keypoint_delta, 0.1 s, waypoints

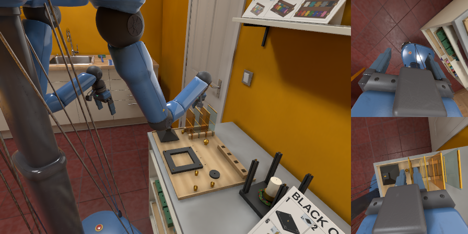R 117 466 993, -16 87 48, 95 0 32, 23. L -360 513 979, 11 98 18, 85 0 -52, 94. Base. Camera 671, 3 48 88, 100 -6 0

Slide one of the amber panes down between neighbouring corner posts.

R501515501501501500501501500 L500501500 B500500501
